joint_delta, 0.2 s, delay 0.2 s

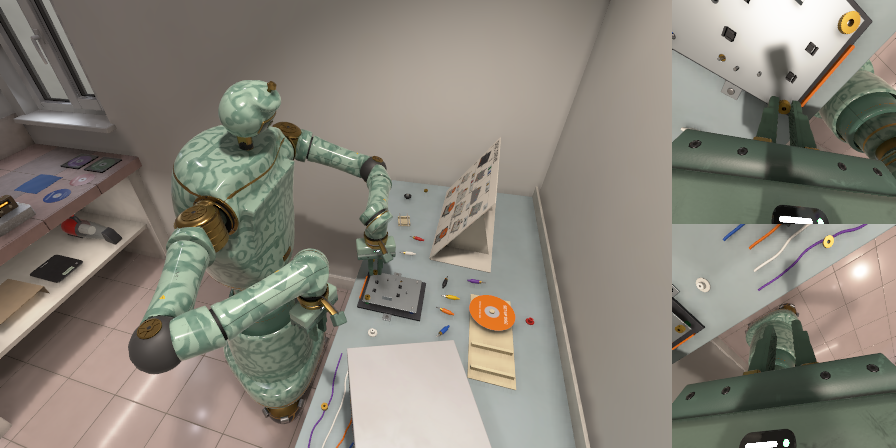R joints 107 73 -94 129 -123 110 38, 388 -310 134, -1 0 -100, -31 -95 0, 21. L joints 81 12 -81 95 111 -118 -128, 456 1 42, 1 0 -100, -93 -36 -1, 15. Torso joints 269. Base. Camera 617 -753 857, -27 73 -63, 95 31 -5

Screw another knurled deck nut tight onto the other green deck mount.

R500499500500500501500500 L461493546497500437194494 B500500500
